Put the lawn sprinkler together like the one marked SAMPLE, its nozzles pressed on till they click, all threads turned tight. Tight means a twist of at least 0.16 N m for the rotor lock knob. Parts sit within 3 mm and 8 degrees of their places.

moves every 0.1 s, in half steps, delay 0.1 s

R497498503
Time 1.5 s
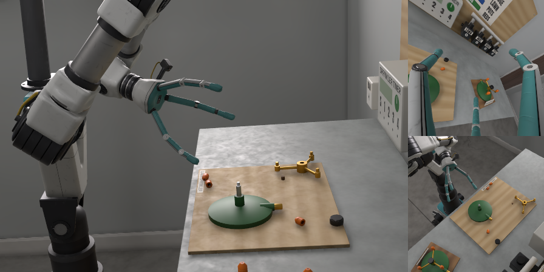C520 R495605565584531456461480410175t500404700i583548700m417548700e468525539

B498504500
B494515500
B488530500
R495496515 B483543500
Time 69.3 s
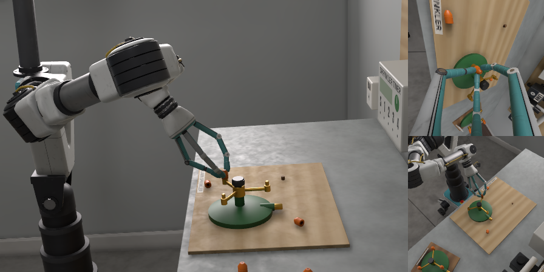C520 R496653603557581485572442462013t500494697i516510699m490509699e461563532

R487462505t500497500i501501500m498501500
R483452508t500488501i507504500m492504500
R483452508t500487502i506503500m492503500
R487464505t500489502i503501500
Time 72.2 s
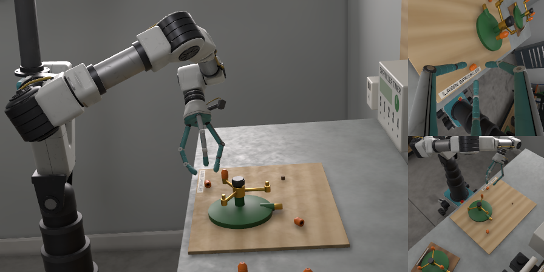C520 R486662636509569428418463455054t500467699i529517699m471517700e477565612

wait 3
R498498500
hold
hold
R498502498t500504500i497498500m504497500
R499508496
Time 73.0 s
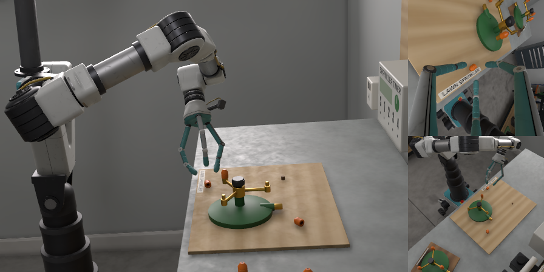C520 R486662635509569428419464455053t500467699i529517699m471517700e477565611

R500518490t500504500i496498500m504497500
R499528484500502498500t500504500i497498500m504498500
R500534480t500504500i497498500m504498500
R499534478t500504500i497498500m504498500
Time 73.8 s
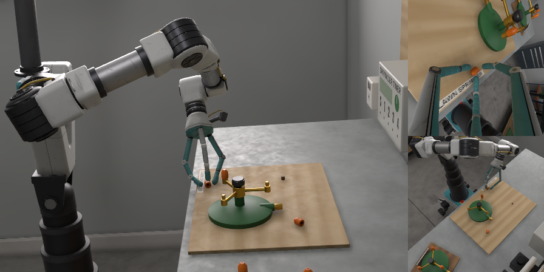C520 R487670630509569428418464456030t500479699i520512699m482511699e479569609

R498504500t500503501i497498501
R496504501t500503501i496498500m504497500
Rt500504501i495497500m505496500
Rt500499501i495497500m501498500
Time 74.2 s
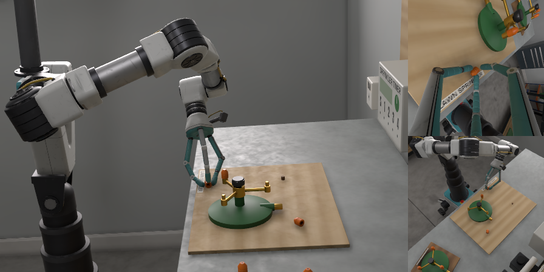C520 R487670630509569428418465456021t500484699i516509700m487509700e479569609

Rt500498500i496498500
Ri495498500
Ri495497500
Rt500503499i495497498m506495497
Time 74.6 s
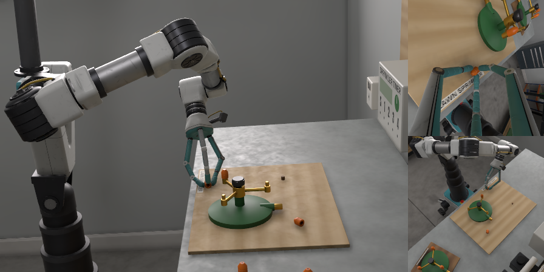C520 R487670630509569428418465456017t500484699i512507700m487509700e479569609

Rt500510497i488493494m514491494
Rt500516495i481489491m521487491
R498496502502500502500t500516494i480489491m521486490
R500486500504500499500i481490492m520485491
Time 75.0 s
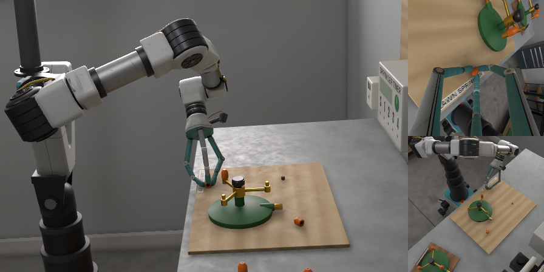C520 R487671630509569428418464456013t500486698i510505698m489509699e479569609

R503468493511502496500t500515495i482492493
R509446484519504492500t500512496i486495495m516485492
R520424467532508487500t500510497i490497497m513486494
R530412451543512482500
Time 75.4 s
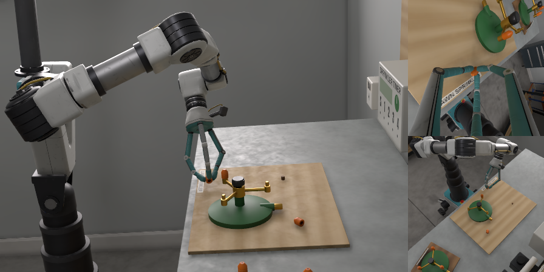C520 R488665628510574434416470454012t500487698i509504698m489509699e478565603

R542412430555516480500t500512497i487495496m515485493e460424298
R551420415563518478500t500513495i485494494m517484491
R561432403567522479500t500515494i484493493m520483490
R568446397570522481500t500511497i491497497m514487494
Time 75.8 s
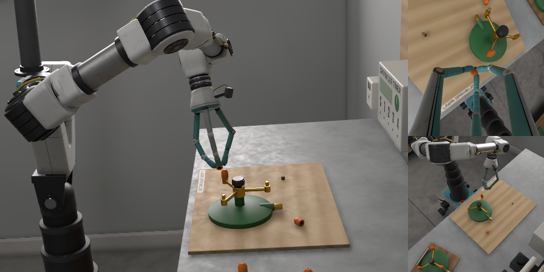C520 R495653620514589457411493456012t500486699i508504698m488508700e473551570

R573460392570524483500m513486494
R573474392570524485500
R569484395571524489500m514486493e380606311
R564494400572524491500t500512496m515486493e378618342
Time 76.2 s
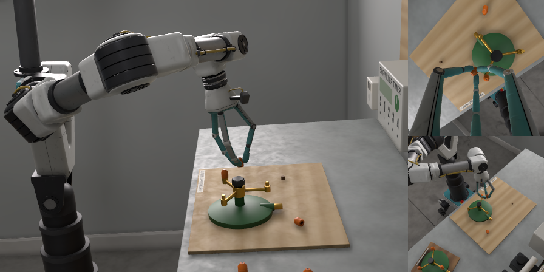C520 R510646601521598501406521475012t500486699i508504698m488508700e456559528

R557502412572522493500t500511496m514486493e383618374
R547510424569522495500t500512496m515486493e393610402
R537512443559518498500t500514495i489495495m517484491e416588434
R526512460547514498500t500512496i491496497m515485493
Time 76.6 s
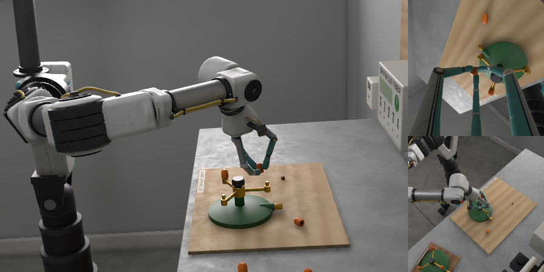C520 R520646589526590535404529496012t500486699i508504698m488508700e436579504

R516508478530508498500t500511496i492496497m514486493
R506504490518506498500
Ri493496497m515486493
R498498500504502499500
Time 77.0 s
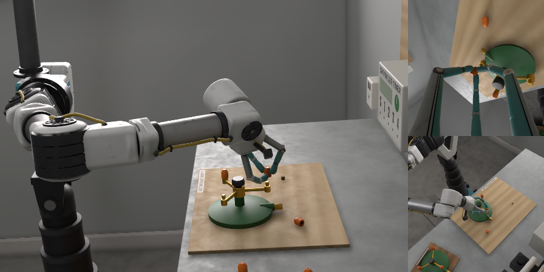C520 R524647585530580552405529510012t500486699i508504698m488507700e428588498

hold
hold
hold
Rt499512496i493497498
hold
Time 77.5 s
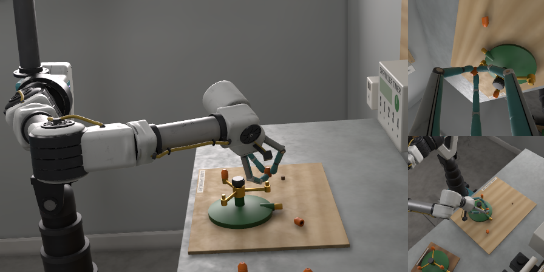C520 R524647584530579553405529511012t500486699i508504698m488507700e427588498

R497498503
R497498505
Rt499512496i494497498m515485492
hold
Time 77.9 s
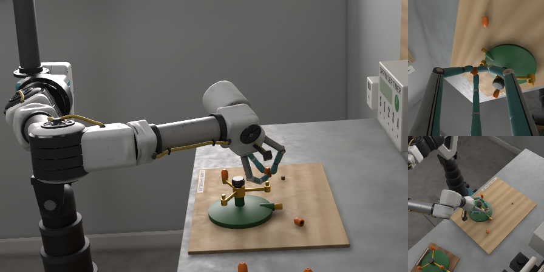C520 R524648585530579553405529510012t500486699i508504699m488508700e427589498

hold
R497500503498500500500
R494504501494500501500
R494514501492500502500
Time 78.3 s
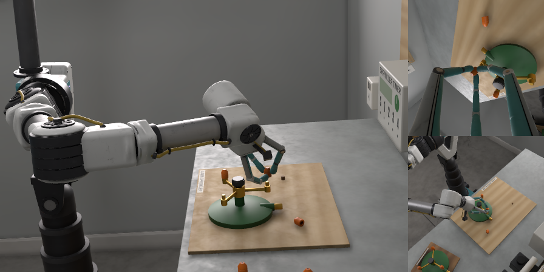C520 R524648585530579553405529510012t500486699i508504699m488507700e427588498

R494520501490500502500
R495520503
R497514503
hold
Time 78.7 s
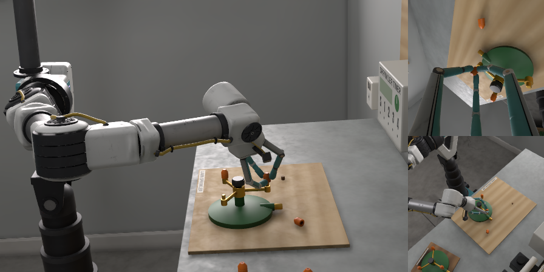C520 R523651584529582549405529509012t500486699i508504699m488507700e428588498

Rt499513496i495498498m515484492
Rt499513496i494498498m516484492
Rt499515495i492496497m518483491
Rt499516494i490495496m520481489
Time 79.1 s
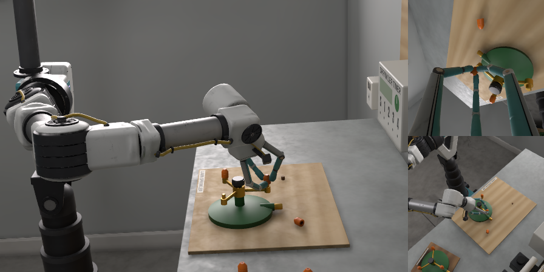C520 R523652584529582549405529509012t500486699i508504698m488507700e429588498

Rt499520492i485492493m524479487
R497502503497500503500t499524490i480489490m529476483
R499504504495500505500t499521492i483491493m526477486
R499506504493500508500t499517494i487493494m523479487
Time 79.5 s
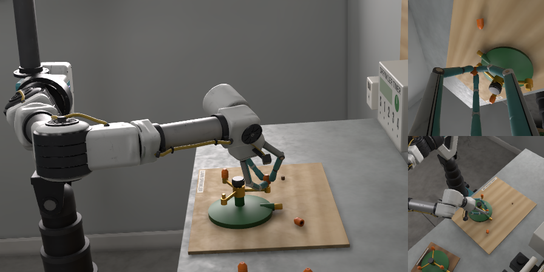C520 R523652584529582549405528509011t500486698i507503698m488507699e429588498

R499508504493498508500t499520493i484492493m525478486
R499510504t499523491i482490491m529476483
R499512504t499525490i481490491m531475482
R497512503t499524491m530476483
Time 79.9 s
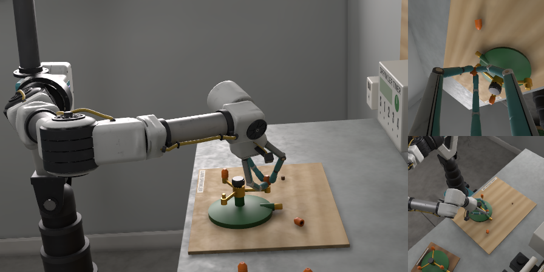C520 R523653584526585546403525507010t500486698i506503698m488507699e432587500

R497514503t499524491i483491492m529476483
R497516503t499523491
R499514504t499523491i486493494
Rt498523491i488494495m531477483
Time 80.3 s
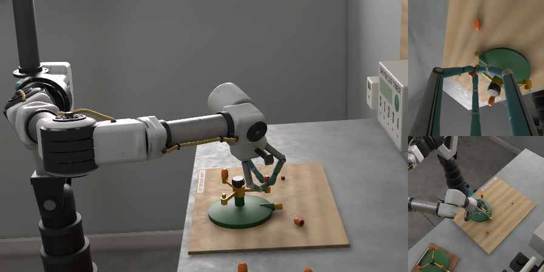C520 R523654584525585546403525507008t500487698i503501696m486506699e432587500

Rt498523491i489495496
Rt498523492i490495497
Rt498523492
Rt498523491i491495497m532478482
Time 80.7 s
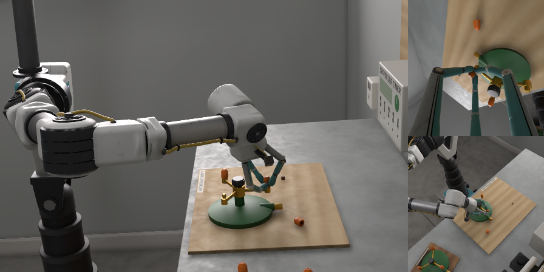C520 R523655584525585546403525507008t500487697i502501696m485506699e432587500

Rt498524490i489495496m534477481
R499512504500500502500t498525489i488494495m535476480
R499516504t498525490m536476480
R499514504500500502500t498526490i490494496m538471476
